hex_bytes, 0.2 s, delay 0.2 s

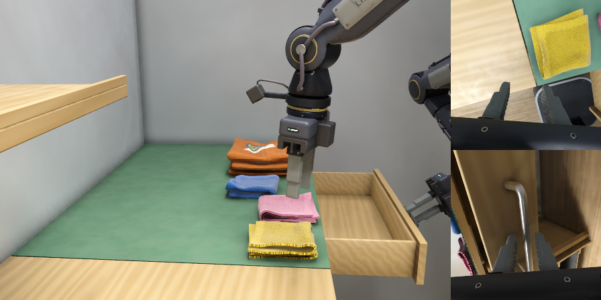R 487 487 1172, -85 53 0, 53 85 -7, 25. L 116 255 745, -7 100 4, 47 0 88, 43. Base. Camera 1192, 0 25 97, 100 2 0

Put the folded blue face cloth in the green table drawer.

7FD7F47B2800800800BF78008008008008008009BC800800800
